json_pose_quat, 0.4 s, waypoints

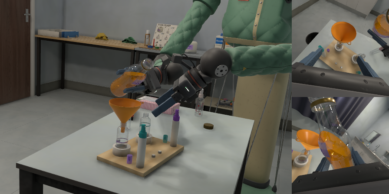R 972 -9 222, 98 -19 -9, -5 -63 78, 58. L 987 159 181, 42 -58 -70, -81 -59 0, 110. Base. Camera 1727 756 449, -73 -64 -25, -67 73 9
{"right": {"position": [0.972, -0.009, 0.222], "rotation": [0.348, 0.692, 0.254, 0.579], "gripper": 0.058}, "left": {"position": [0.987, 0.159, 0.181], "rotation": [0.179, 0.820, -0.418, 0.347], "gripper": 0.110}, "base": [0.000, 0.000, 0.000]}

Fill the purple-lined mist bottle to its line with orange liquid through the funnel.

{"right": {"position": [1.027, -0.052, 0.196], "rotation": [0.414, 0.675, 0.281, 0.541], "gripper": 0.054}}
